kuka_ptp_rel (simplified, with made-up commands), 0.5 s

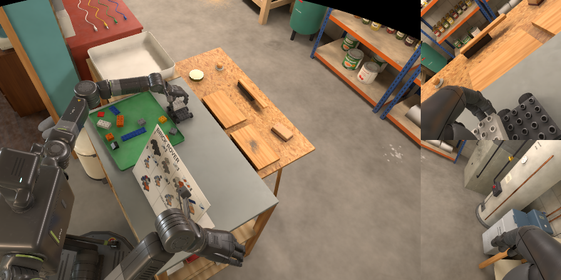R joints 128 21 -81 50 -97 94 -151, 604 -171 446, 0 0 -100, 100 0 0, 96, tips 15 -12 123, 21 106 124, 4 106 125, -13 107 122, -28 104 102. L joints 75 84 -73 69 78 -51 19, 467 692 59, 0 0 -100, -86 -51 0, 57, tips 16 -12 124, 24 -84 125, 6 -84 125, -11 -42 56, -22 -42 51. Torso joints 248. Base. Camera 531 -422 1298, 6 58 -81, 100 -3 6

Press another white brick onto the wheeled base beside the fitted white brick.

R: PTP_REL {A1 0.00, A2 -0.11, A3 -0.02, A4 -0.12, A5 -0.01, A6 -0.01, A7 -0.02}
L: PTP_REL {A1 -0.46, A2 -0.10, A3 -0.19, A4 -0.34, A5 0.30, A6 0.65, A7 -0.17}
L: GRIP(42.1)
